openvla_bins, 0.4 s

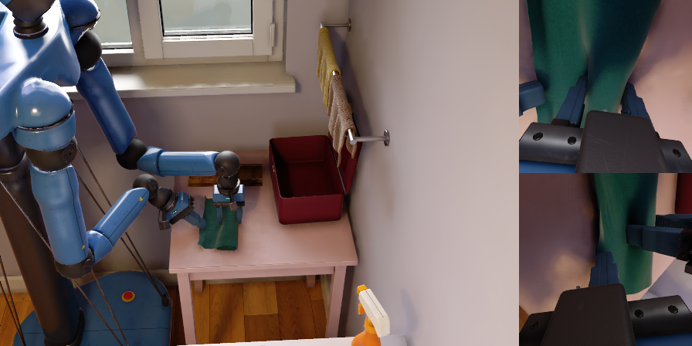R -182 156 2030, 68 52 52, 73 -54 -42, 0. L -92 142 2045, 1 75 66, 100 -2 0, 48. Base. Camera 1468, 0 -75 -66

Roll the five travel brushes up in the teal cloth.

128 128 128 128 128 128 0 127 127 127 128 128 128 107 128 128 128
